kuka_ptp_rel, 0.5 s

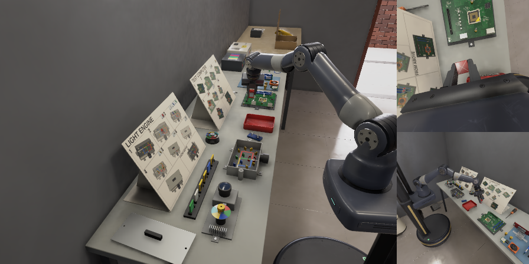R joints 57 70 33 -18 58 44, 411 -641 137, -3 -42 -91, -100 7 0, 25. Torso joints 536. Base. Camera 525 793 771, 11 -84 -53, -99 -11 -2

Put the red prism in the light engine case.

PTP_REL {A1 -2.10, A2 -18.57, A3 29.93, A4 10.14, A5 -11.28, A6 -26.65}
GRIP(0.0)
